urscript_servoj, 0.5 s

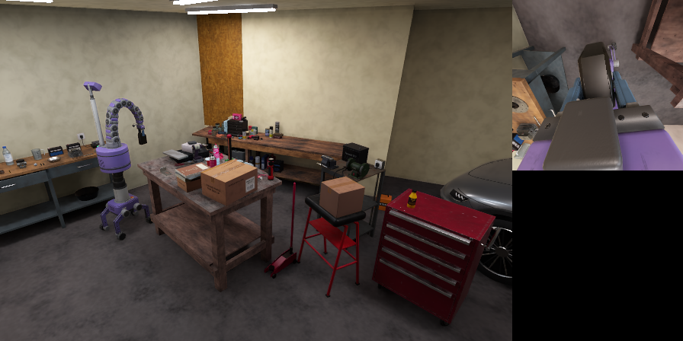R joints -1 4 4 30 -10 15 7, 419 -2 258, 0 1 -100, 0 -100 -1, 54. Torso joints 192. Base. Camera -1832 -3266 1391, 76 51 -40, 56 -83 0
servoj([-0.0195, 0.0772, 0.0712, 0.5266, -0.1800, 0.2695, 0.1163])
rq_move(107)
set_torso([0.192])
set_base([0.000, 0.000, 0.0000])

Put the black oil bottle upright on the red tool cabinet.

servoj([-0.0193, 0.0763, 0.0718, 0.5258, -0.1802, 0.2715, 0.1157])
rq_move(128)
set_base([-0.119, 0.003, -0.0052])
